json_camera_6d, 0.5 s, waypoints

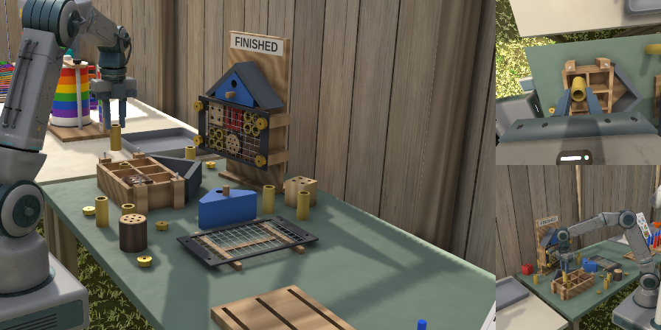R -355 -110 1704, -3 95 30, 85 -13 50, 28. Base. Camera 597, 3 -95 -30
{"arm": {"position": [-0.355, -0.110, 1.704], "rotation": [-0.522, -0.274, 0.808, 0.853, -0.135, 0.505], "gripper": 0.028}, "base": [0.000, 0.000, 0.000]}

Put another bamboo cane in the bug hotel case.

{"arm": {"position": [-0.345, -0.088, 1.712], "rotation": [-0.522, -0.273, 0.808, 0.853, -0.138, 0.504], "gripper": 0.022}, "base": [0.000, 0.000, 0.000]}
